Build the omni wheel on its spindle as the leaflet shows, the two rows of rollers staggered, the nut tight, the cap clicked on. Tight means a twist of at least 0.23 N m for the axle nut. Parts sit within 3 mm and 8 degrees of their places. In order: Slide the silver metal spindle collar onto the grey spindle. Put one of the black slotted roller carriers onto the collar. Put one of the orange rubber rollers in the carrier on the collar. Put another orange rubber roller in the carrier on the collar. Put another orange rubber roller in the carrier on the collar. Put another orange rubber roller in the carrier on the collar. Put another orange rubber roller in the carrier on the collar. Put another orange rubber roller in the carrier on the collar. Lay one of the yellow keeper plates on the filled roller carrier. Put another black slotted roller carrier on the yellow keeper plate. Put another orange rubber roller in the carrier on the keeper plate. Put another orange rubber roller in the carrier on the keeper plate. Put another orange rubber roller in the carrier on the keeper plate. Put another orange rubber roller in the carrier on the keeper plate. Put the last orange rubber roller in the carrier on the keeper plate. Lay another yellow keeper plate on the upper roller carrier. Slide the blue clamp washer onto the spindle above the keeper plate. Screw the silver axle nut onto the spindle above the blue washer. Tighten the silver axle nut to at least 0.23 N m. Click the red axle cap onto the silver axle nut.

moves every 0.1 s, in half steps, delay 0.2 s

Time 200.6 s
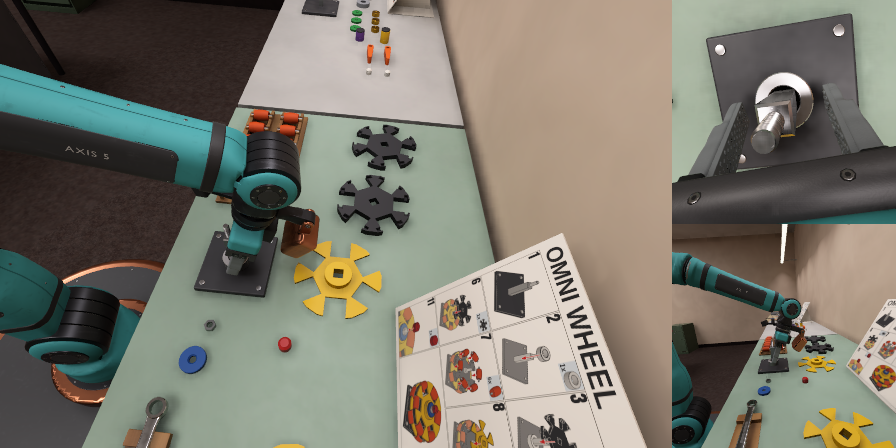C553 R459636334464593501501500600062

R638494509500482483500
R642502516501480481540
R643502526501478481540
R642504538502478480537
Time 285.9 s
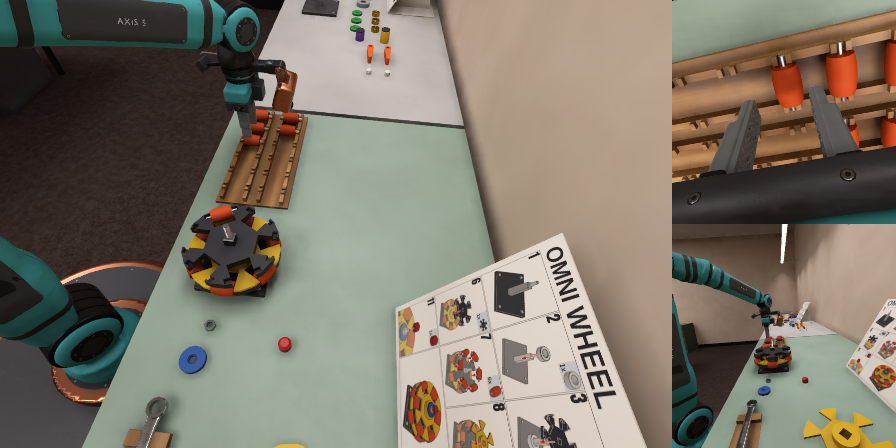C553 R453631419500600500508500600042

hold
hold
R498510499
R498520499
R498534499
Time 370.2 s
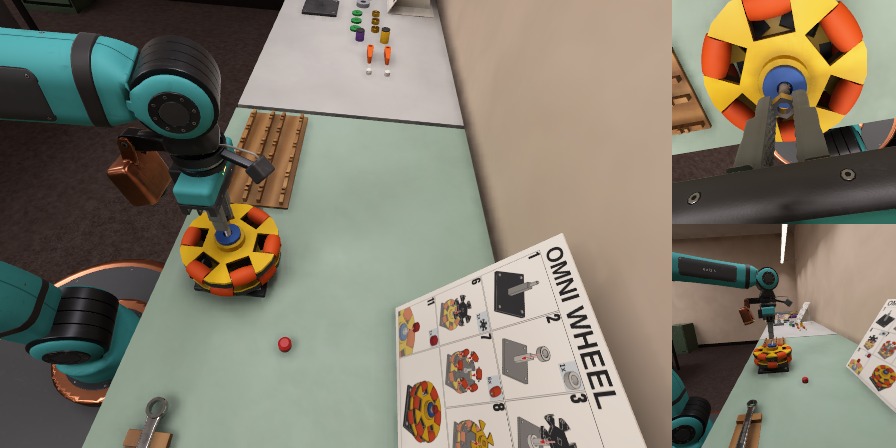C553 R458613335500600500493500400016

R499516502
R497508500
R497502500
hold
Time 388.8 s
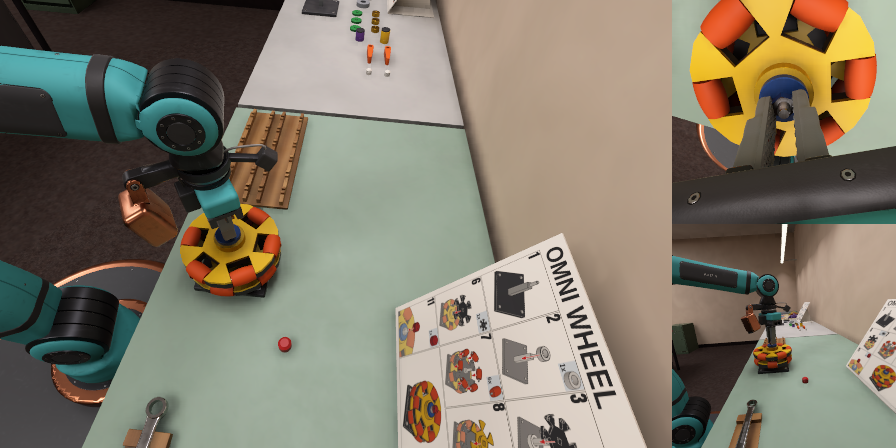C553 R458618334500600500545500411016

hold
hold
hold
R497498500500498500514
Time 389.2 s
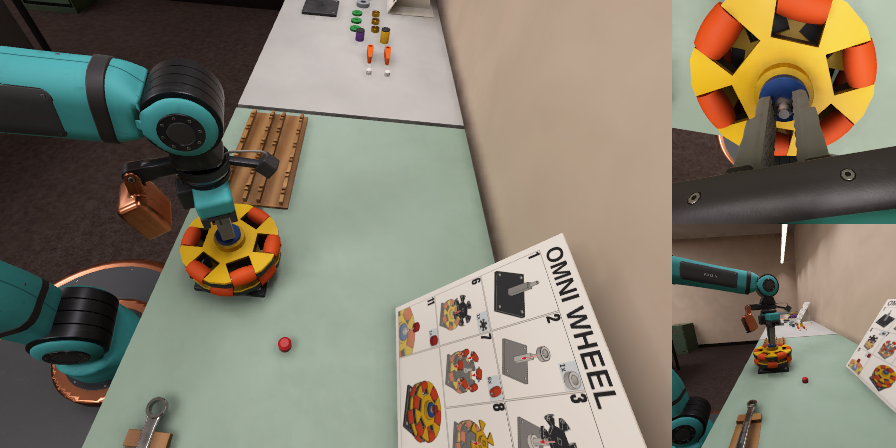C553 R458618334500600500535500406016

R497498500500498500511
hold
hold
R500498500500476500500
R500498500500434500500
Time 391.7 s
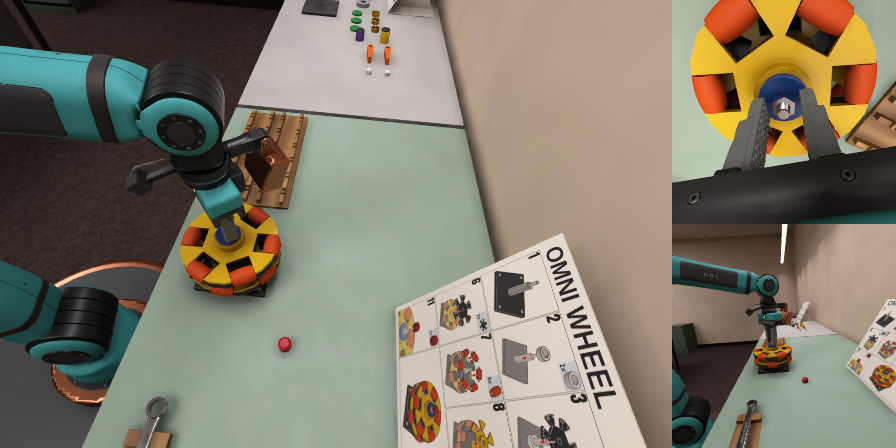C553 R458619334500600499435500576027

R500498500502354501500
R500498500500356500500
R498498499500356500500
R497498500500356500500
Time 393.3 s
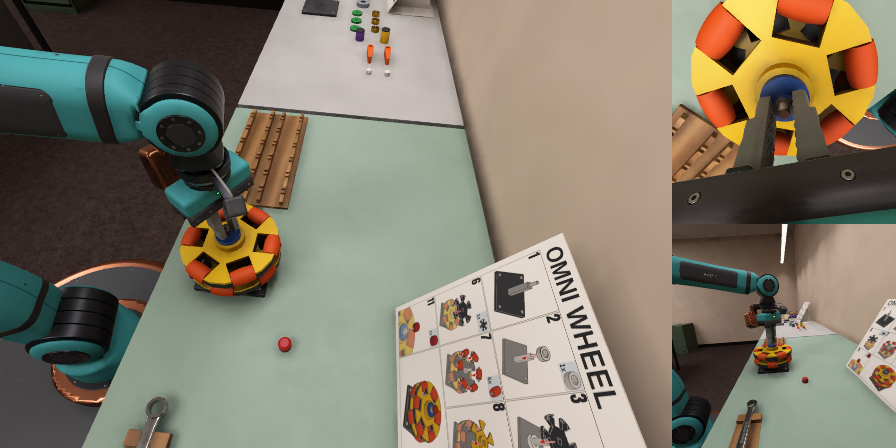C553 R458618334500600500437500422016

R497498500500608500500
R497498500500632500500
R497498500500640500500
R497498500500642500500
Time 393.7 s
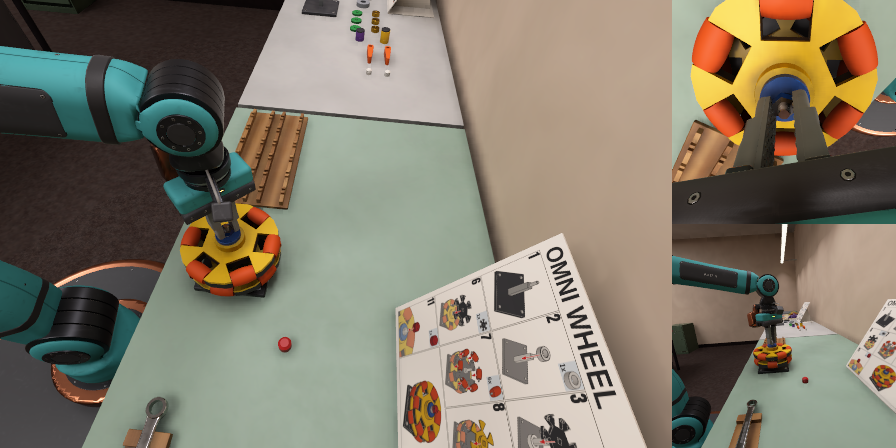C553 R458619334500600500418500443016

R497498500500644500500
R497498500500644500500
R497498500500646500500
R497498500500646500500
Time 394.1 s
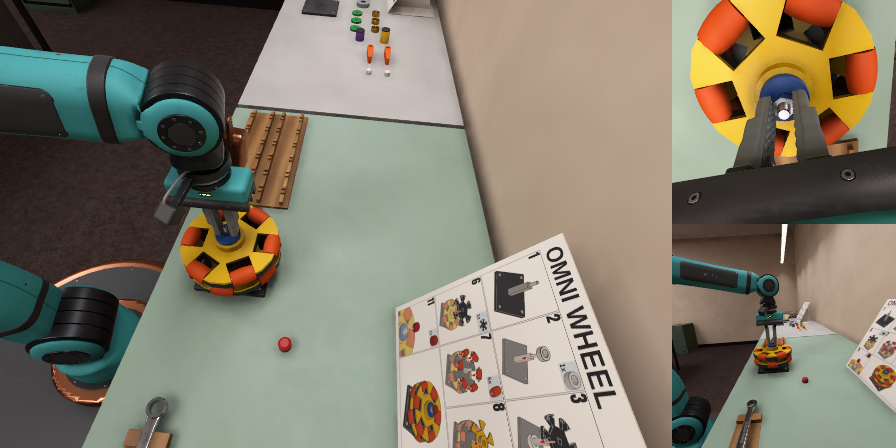C553 R458619334500600500402500518016

R497498500500646500500
R497498500500644500500
R497498500498644499500
R497498500498644499500
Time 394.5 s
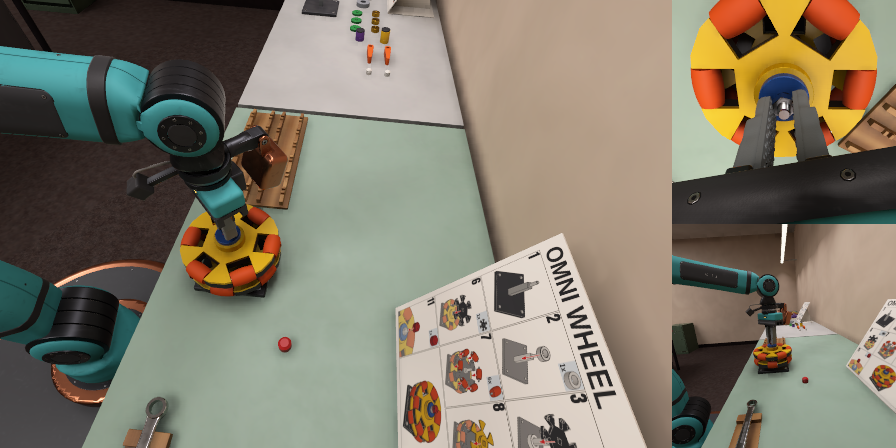C553 R458619334500600500445500584016

R497498500500644500500
R497498500500644500500
R497498500500644500500
R497498500500646500500
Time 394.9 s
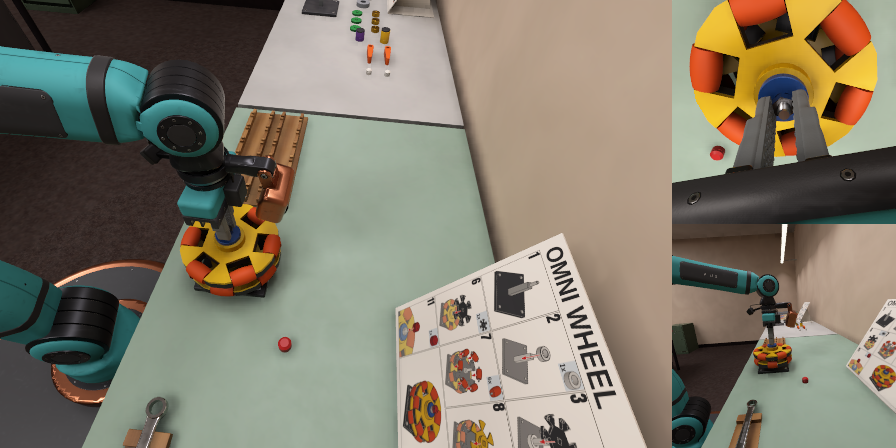C553 R458619334500600500522500598016

R497498500500646500500
R497498500500644500500
R497498500500644500500
R497498500500644500500
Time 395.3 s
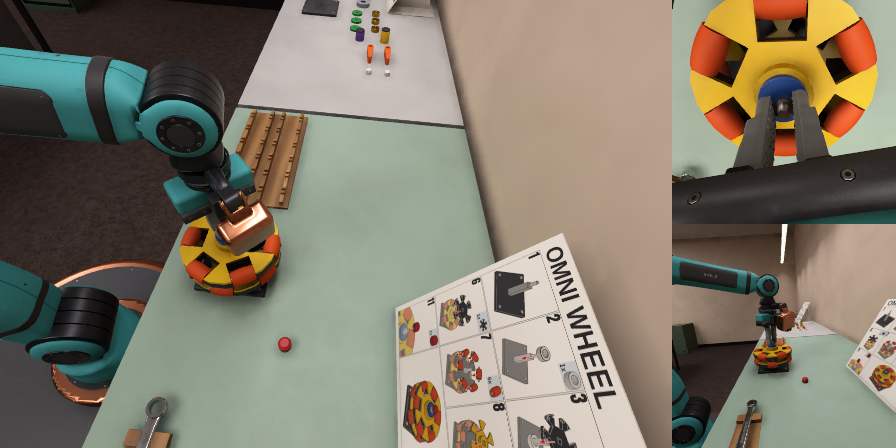C553 R458619334500600500586500552016

R497498500500646500500
R497498500500644500500
R497498500500644500500
R497498500502644501500
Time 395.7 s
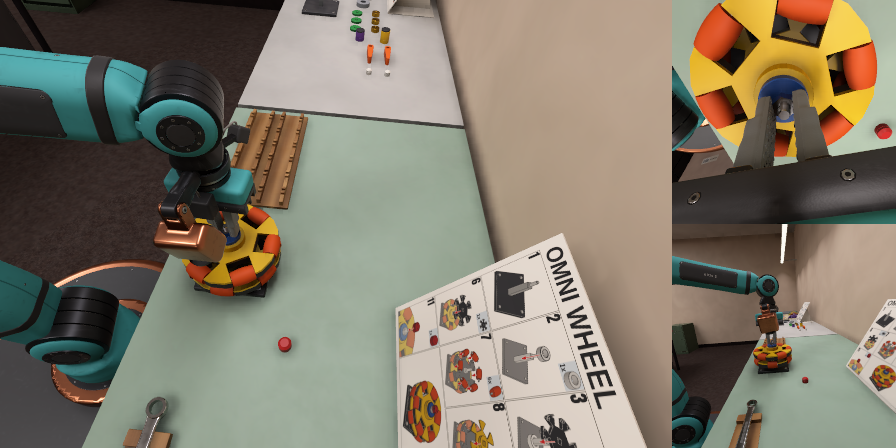C553 R458619334500600500597500474016

R497498500502622501500
R497498500502578501500
hold
hold
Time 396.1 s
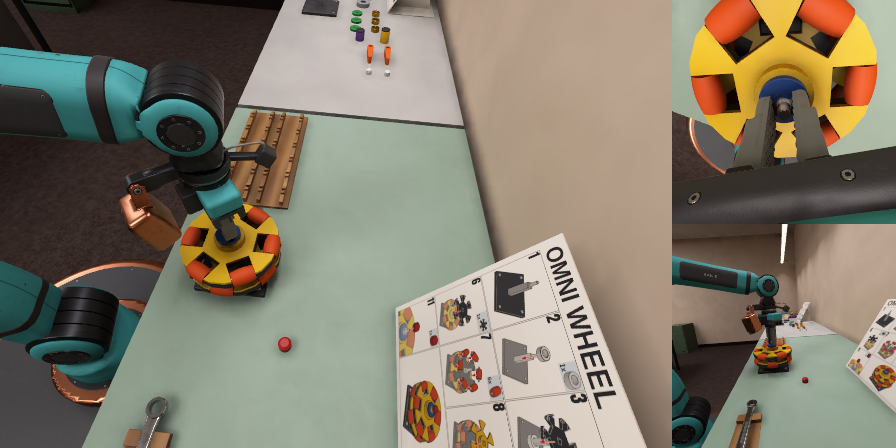C553 R458619334500600500550499414016

hold
hold
R497498500502500501514
R497498500502500501511
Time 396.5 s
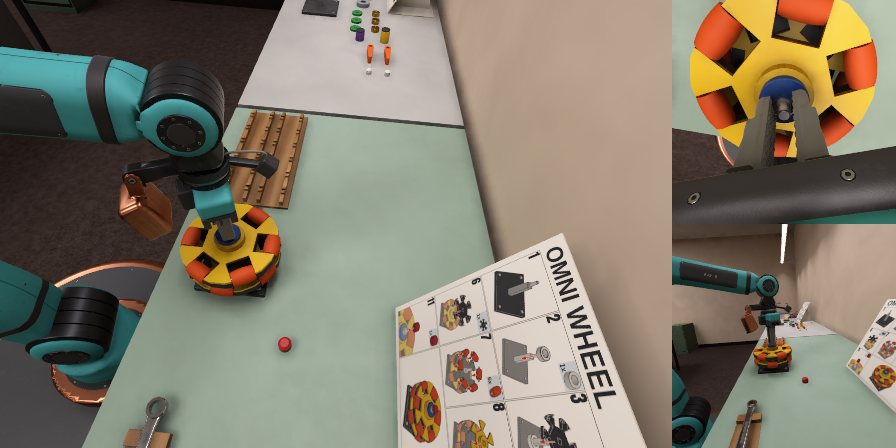C553 R458619334500600500536499407016

hold
R498498499500500500500
R498498499500492500500
R498498499500454500500
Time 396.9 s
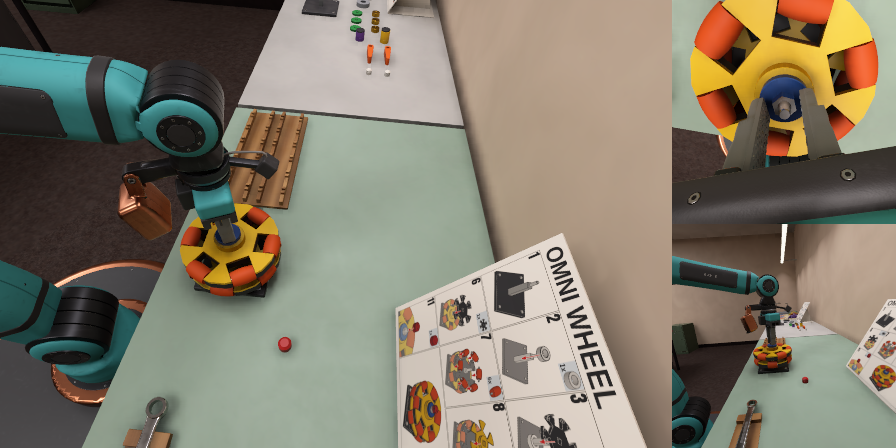C553 R458619334500600500535500406027

R499498502500412500500
R499498502500378500500
R497498500500362500500
R497498500500358500500
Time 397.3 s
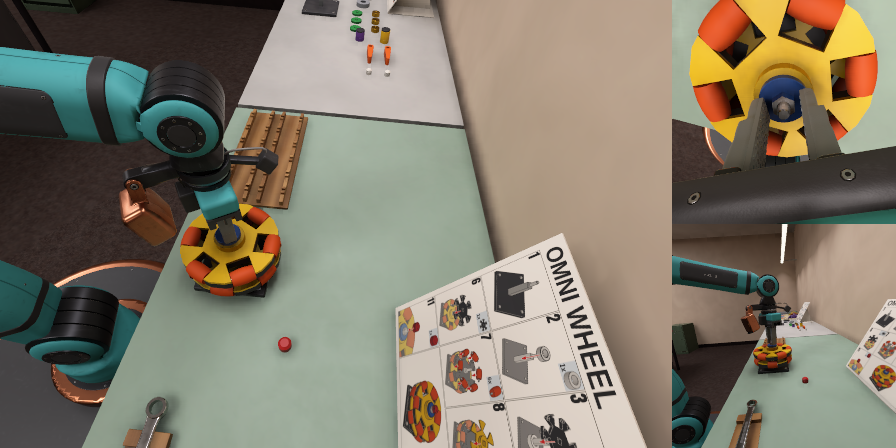C553 R458619334500600500553500415027

R498498499500356500500
R498498499501356498500
R498498499501356498500
R497498500501356498500
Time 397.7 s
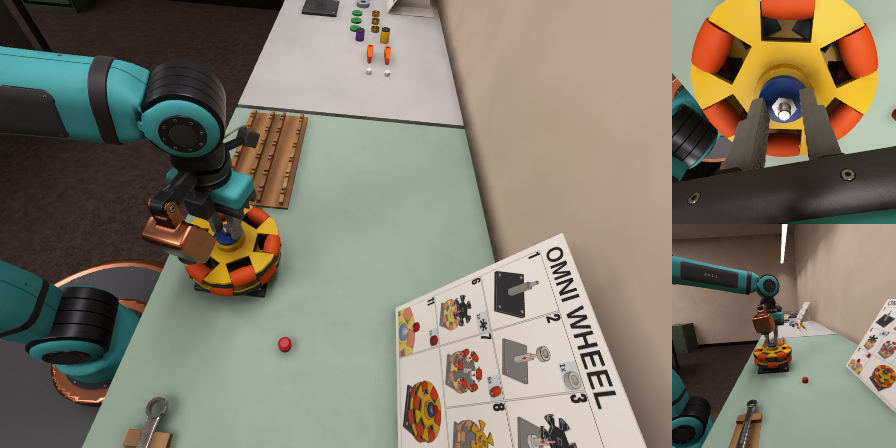C553 R458619335499600500597501476027

R497498500498354499500
R497498500498354499500
R497498500500356500500
R497498500501356498500
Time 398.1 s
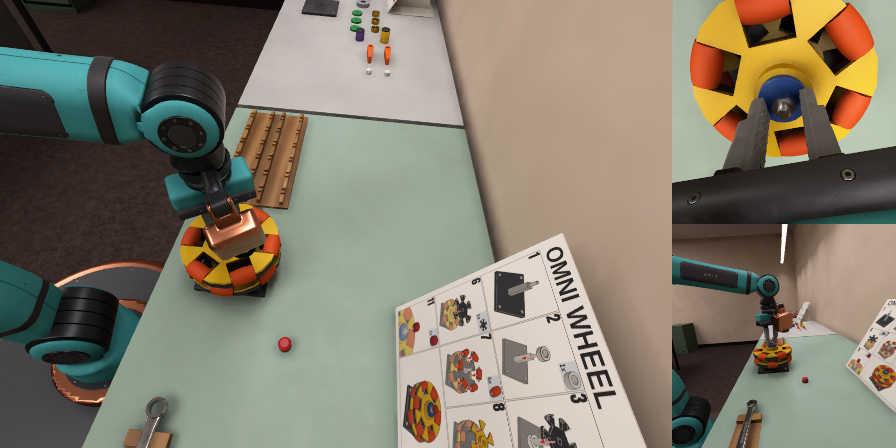C553 R458619334500600500585500553027

R498498499501356498500
R498498499501356498500
R498498499500356500500
R498498499500356500500
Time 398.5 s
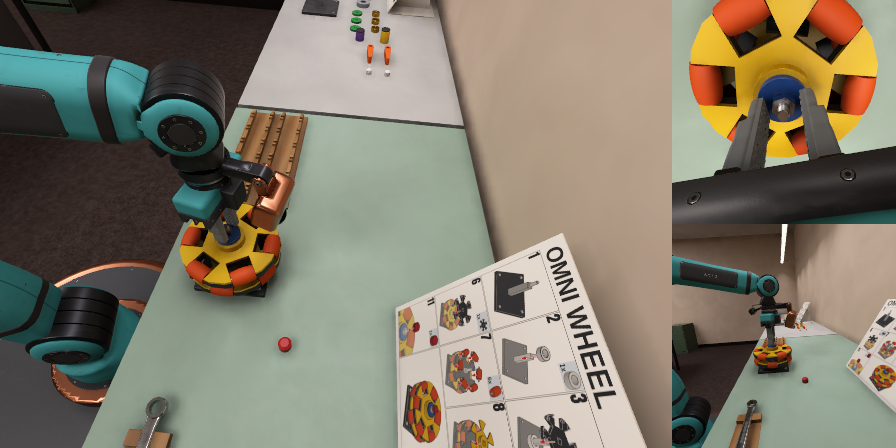C553 R458619335500600500520500598027

R498498499500354500500
R497498500500354500500
R497498500500354500500
R499498502500356500500
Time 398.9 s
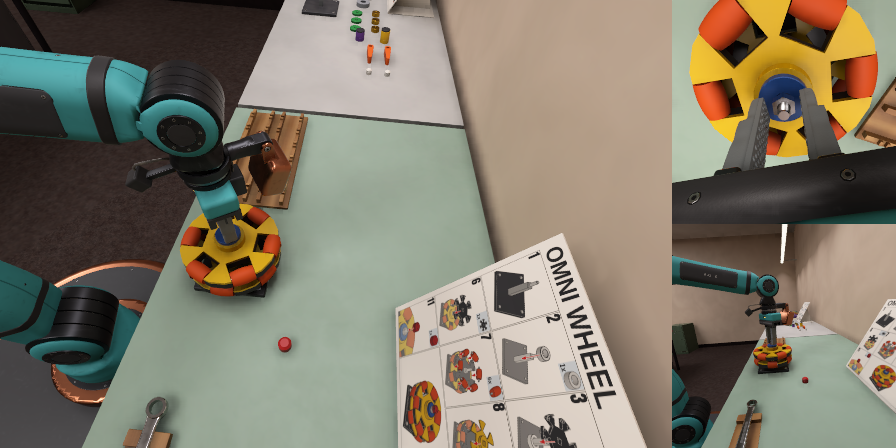C553 R458619334500600500443500582027

R500498500500356500500
R498498499500356500500
R498498499500356500500
R497498500499356502500
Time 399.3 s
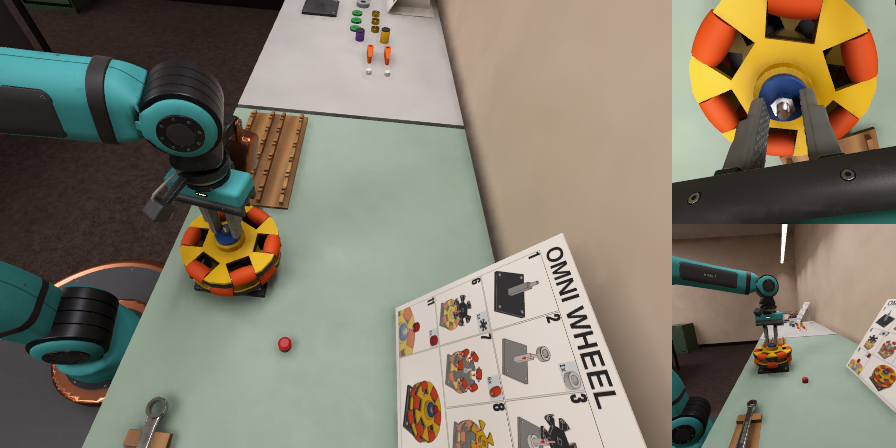C553 R458619335500600500401501516027

R497498500499362502500
R497498500500400500500
R498498499500442500500
hold
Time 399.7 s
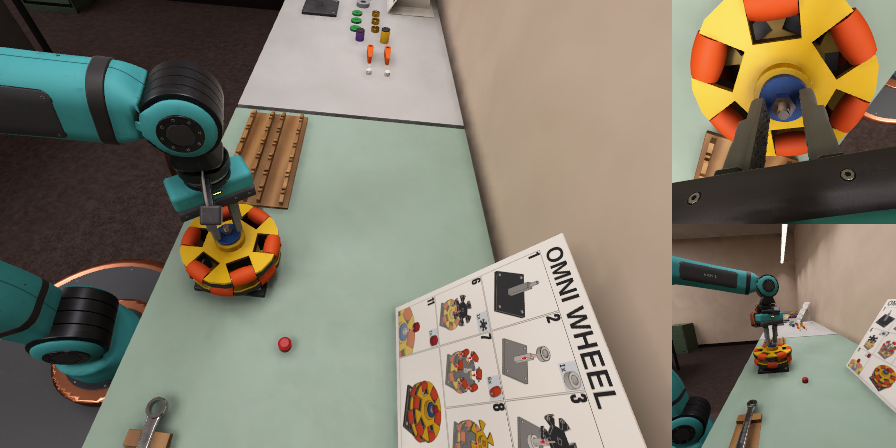C553 R458619334500600500420500440027

hold
hold
R497498500500500500473
hold
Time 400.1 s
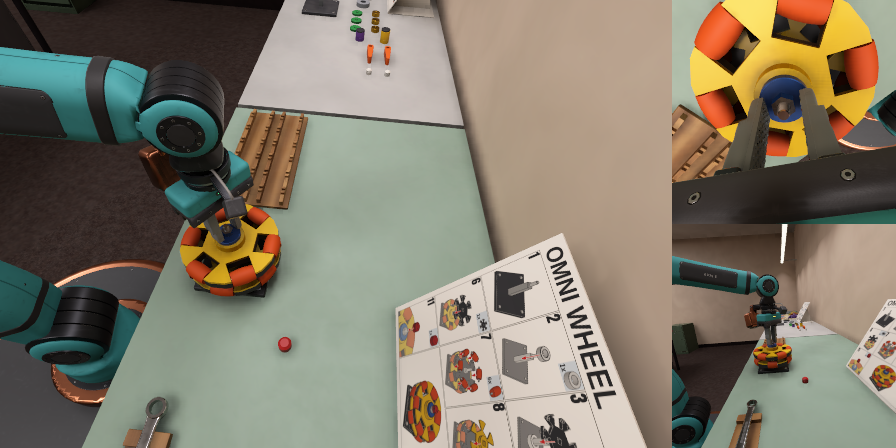C553 R458619334500600500437500422027

hold
hold
R497498500500508500500
R497498500500546500500
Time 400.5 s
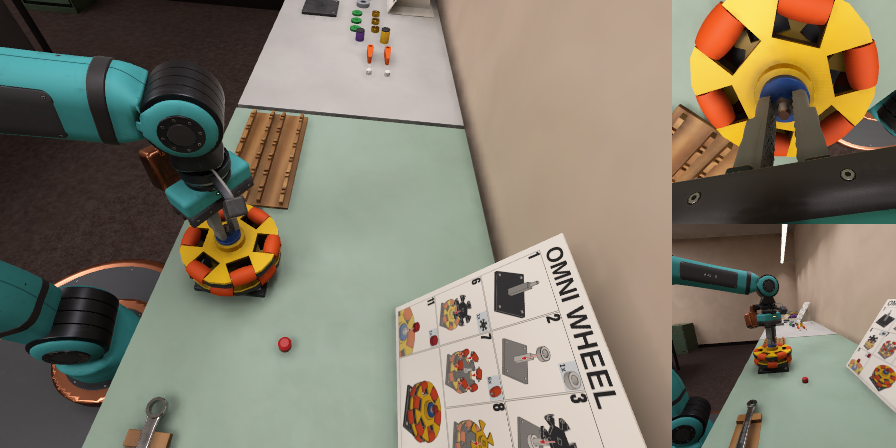C553 R458619334500600500437500422016

R497498500500588500500
R497498500500622500500
R497498500500638500500
R497498500500644500500
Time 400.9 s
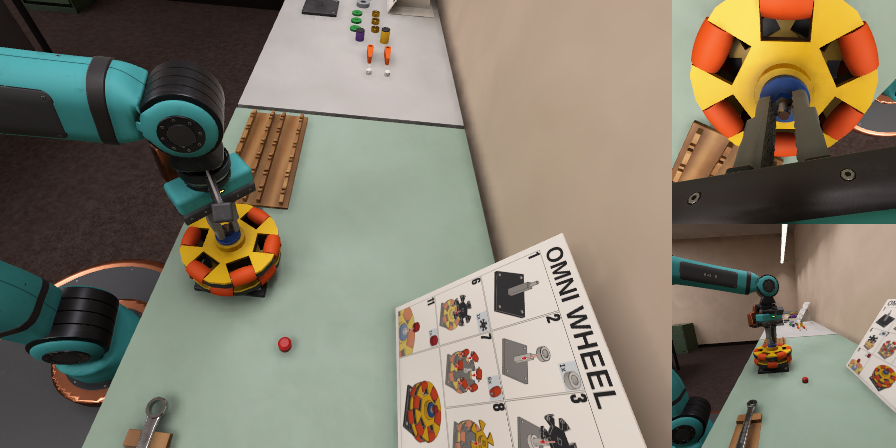C553 R458619334500600500418500443016

R497498500500644500500
R497498500500644500500
R497498500500644500500
R497498500500644500500
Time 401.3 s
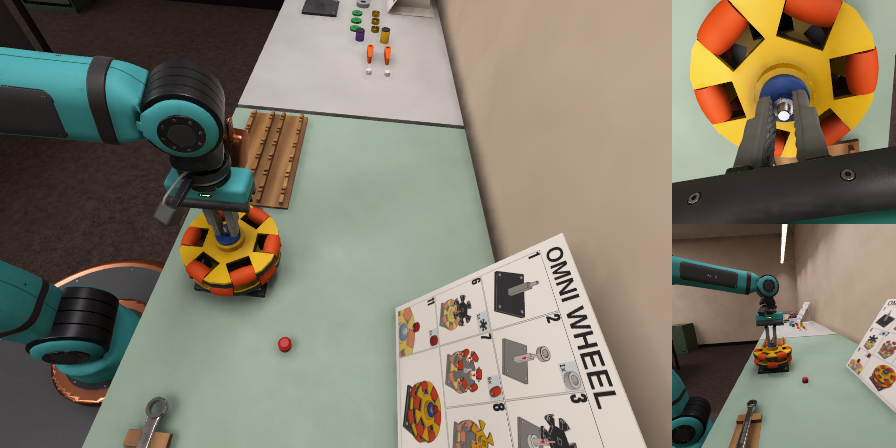C553 R458619334500600500402500518016

R497498500500646500500
R497498500500646500500
R497498500501646498500
R497498500500644500500
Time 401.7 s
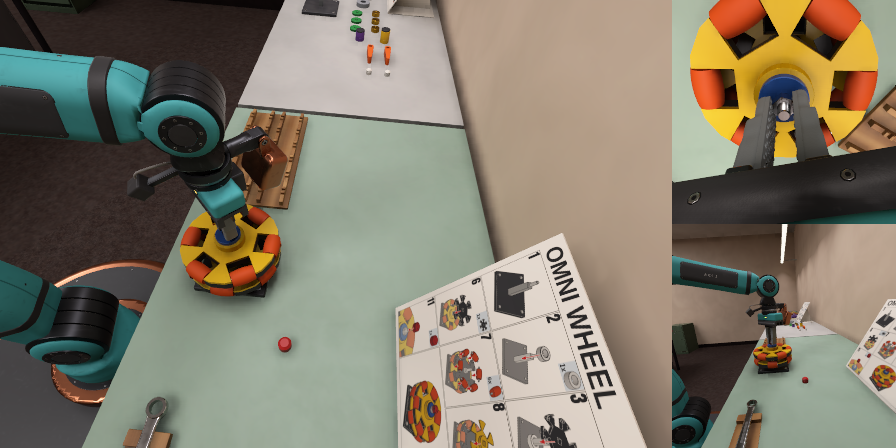C553 R458619334500600500445500583016

R497498500500644500500
R497498500500644500500
R497498500500644500500
R497498500500644500500
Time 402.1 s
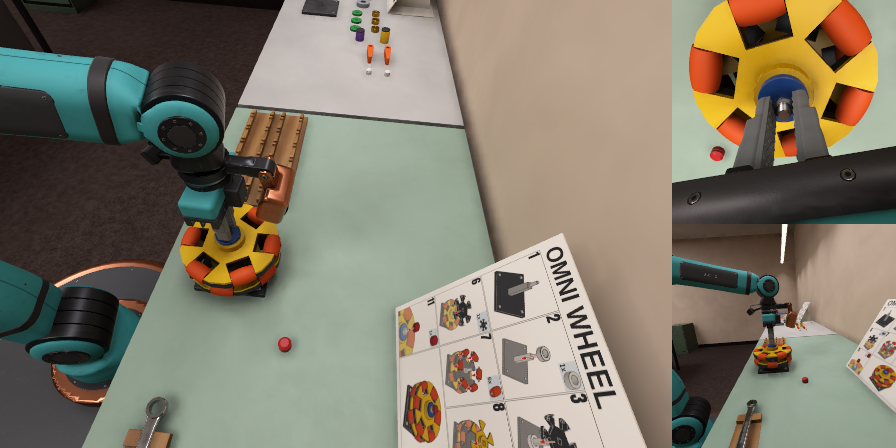C553 R458619334500600500522500598016

R497498500500644500500
R497498500500644500500
R497498500500646500500
R497498500500646500500
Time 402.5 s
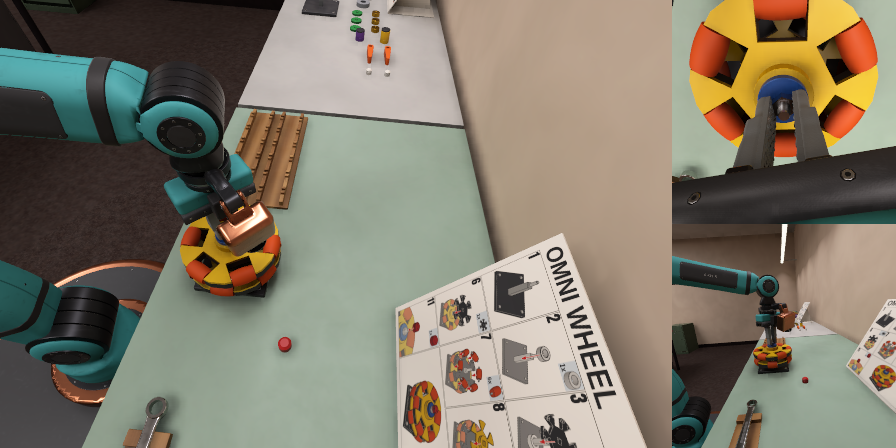C553 R458619334500600500585500552016

R497498500500646500500
R497498500500644500500
R497498500500644500500
R497498500502644501500
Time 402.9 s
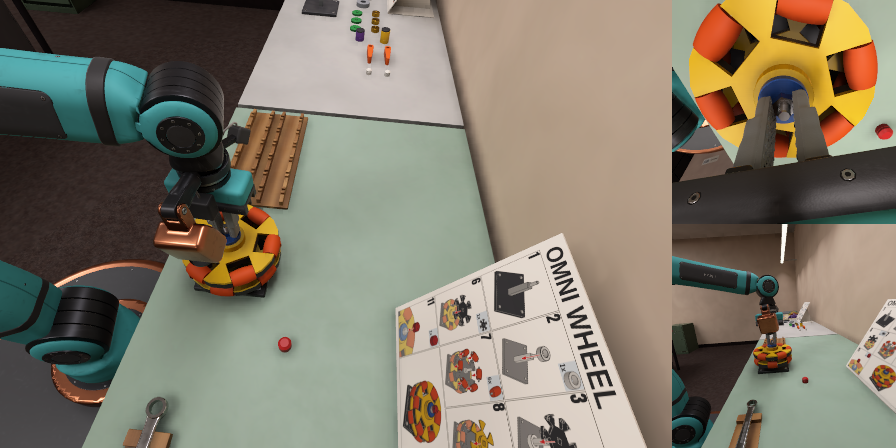C553 R458619334501600500597499474016

R497498500502638501500
R497498500502600501500
hold
R497498500500522500500
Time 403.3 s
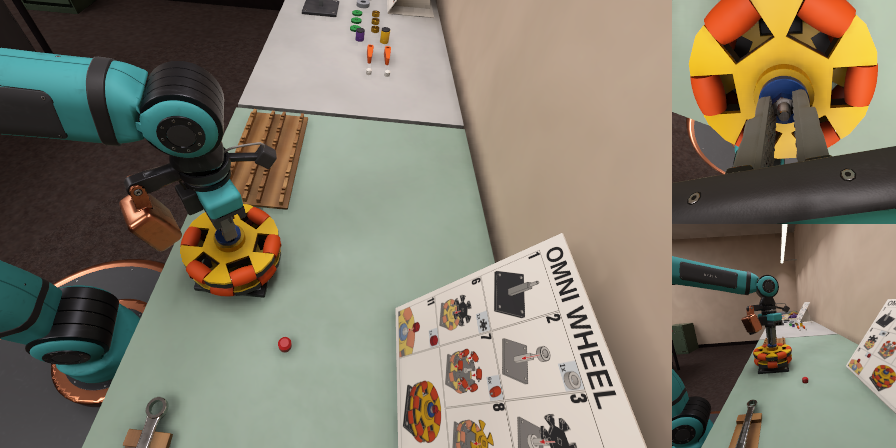C553 R458619334501600500550500414016

hold
hold
hold
hold
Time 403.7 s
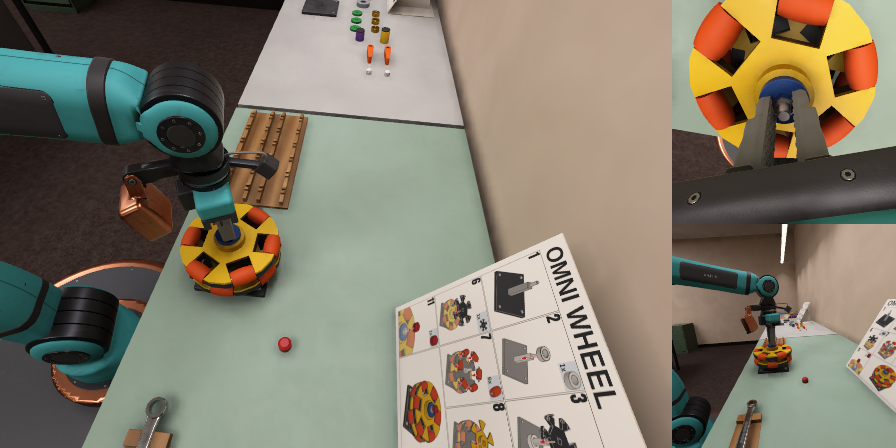C553 R458619334501600500536500407016

R497498500500500500515
R497498500500500500511
hold
hold
R500498500500474500500
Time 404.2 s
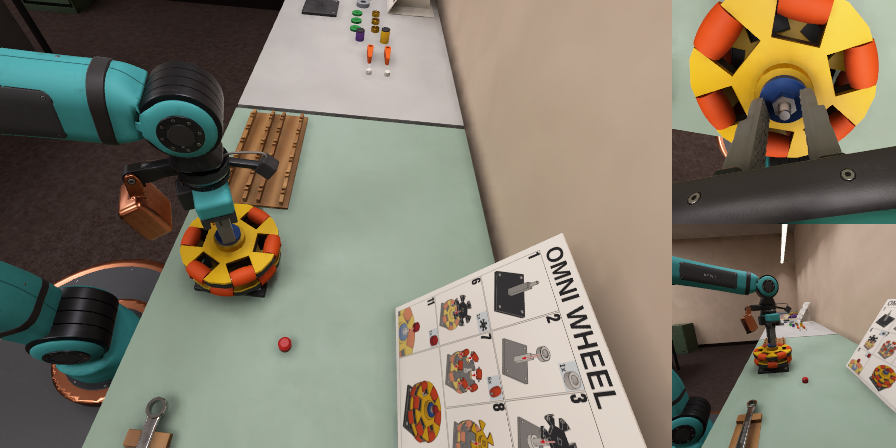C553 R458619335500600500535500406027

R498498499500432500500
R498498499500392500500
R497498500500368500500
R497498500500360500500
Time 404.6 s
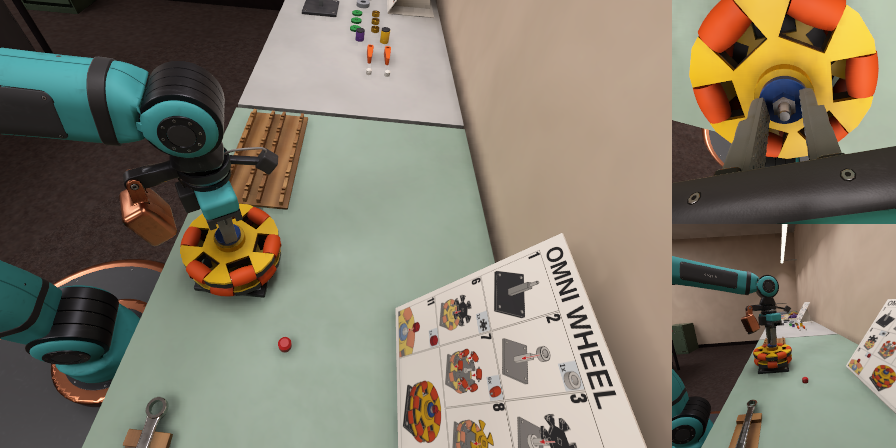C553 R458619334500600500553500415027

R497498500500356500500
R498498499500356500500
R498498499500356500500
R497498500500356500500
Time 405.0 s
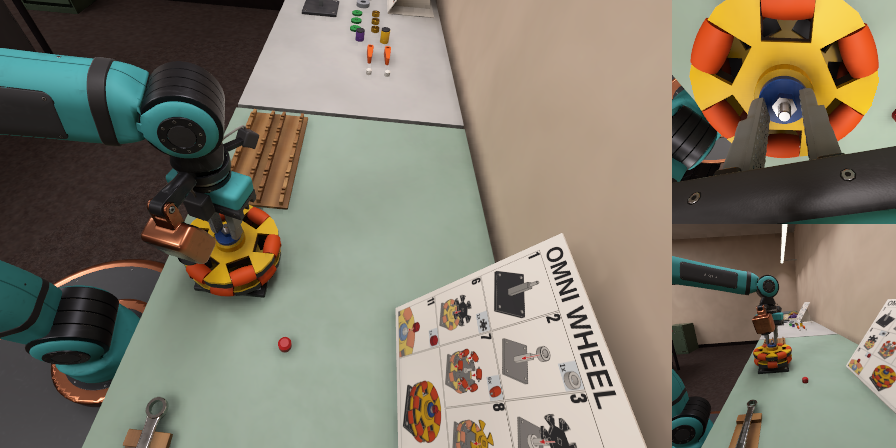C553 R458619334500600500597500476027

R497496500500356500500
R497496500501354498500
R498498499501354498500
R498498499501356498500
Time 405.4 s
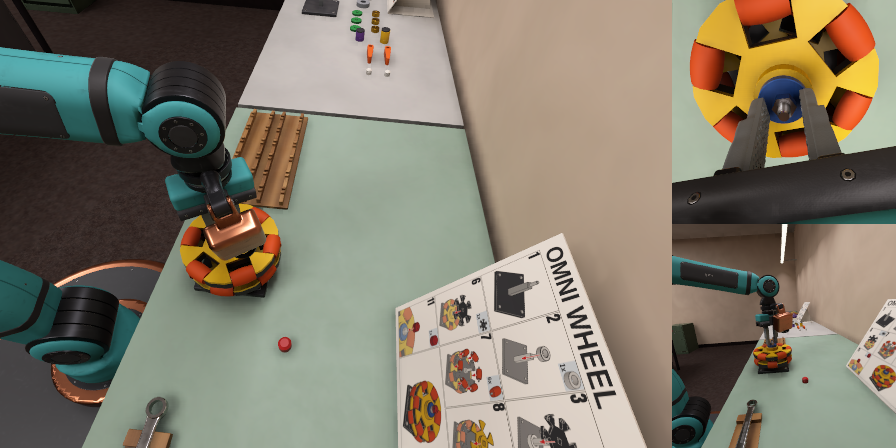C553 R458619334499600500585500553027

R498498499498356499500
R497498500500356500500
R497498500500356500500
R497498500500356500500
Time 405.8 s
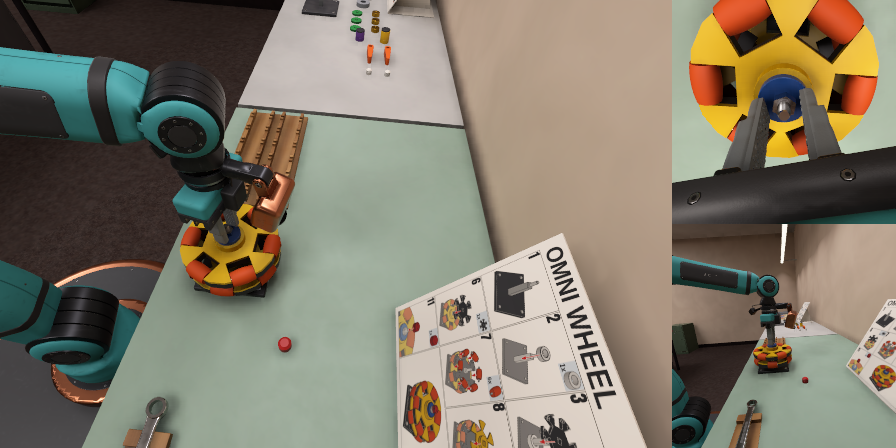C553 R458619334500600500520500598027

R498498499501356498500
R498498499500354500500
R498498499500354500500
R500498500500354500500
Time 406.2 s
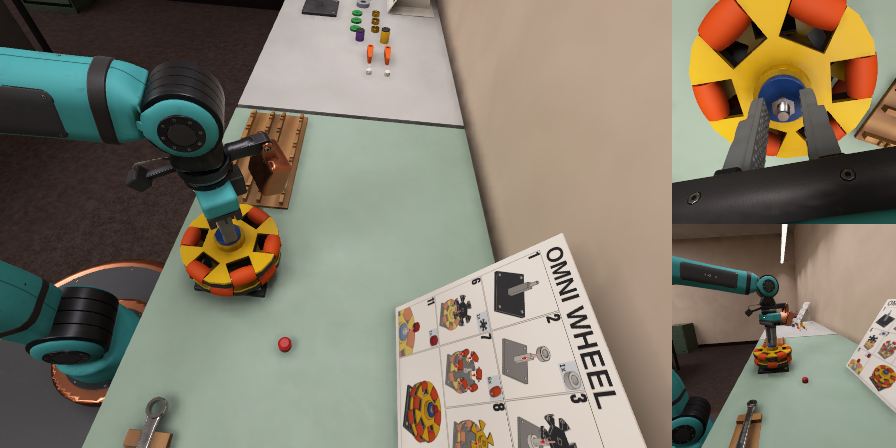C553 R458619334500600500443500582027

R499498502500356500500
R497498500500356500500
R497498500500356500500
R498498499500356500500
